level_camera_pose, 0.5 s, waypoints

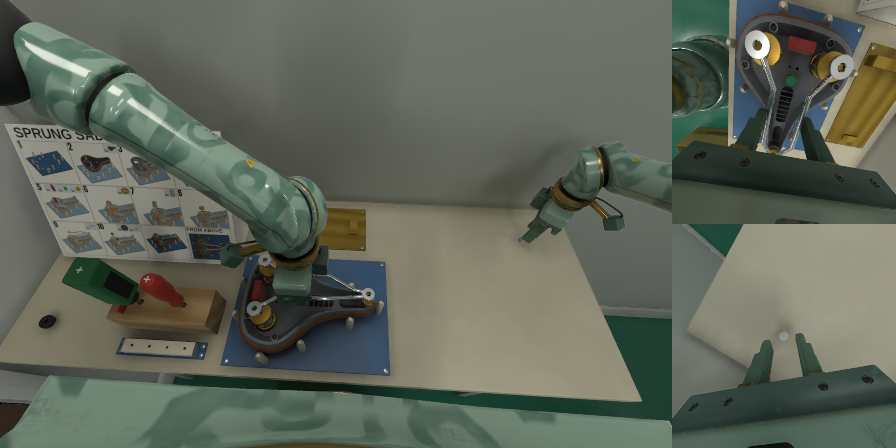R 458 577 366, -2 100 0, -63 -1 -78, 33. L -56 477 194, 0 100 0, 6 0 100, 49. Base. Camera 615, 0 83 56, 100 0 0
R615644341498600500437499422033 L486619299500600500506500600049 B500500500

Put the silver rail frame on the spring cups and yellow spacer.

R615644342 L487624299500600500506500600041
